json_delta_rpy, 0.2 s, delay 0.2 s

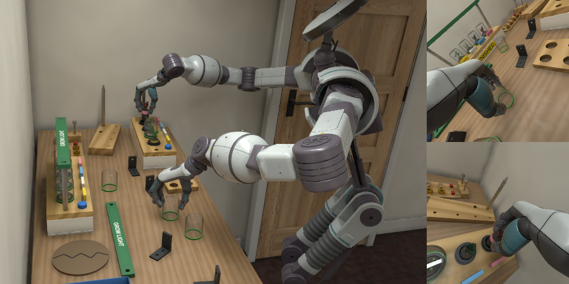R 830 -268 1011, 1 2 -100, 94 -34 0, 27, tips 22 33 153, 33 81 155, 9 80 154. L 570 352 916, 0 0 -100, -99 10 0, 50, tips 21 -23 153, 33 -93 154, 9 -93 154. Base. Camera 326 1684 1732, 8 -92 -39, -99 -13 9

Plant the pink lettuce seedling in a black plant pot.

{"right": {"position": {"x": -0.1, "y": -0.1, "z": -15.8}, "grip": 0.21}, "left": {"grip": 0.29}}
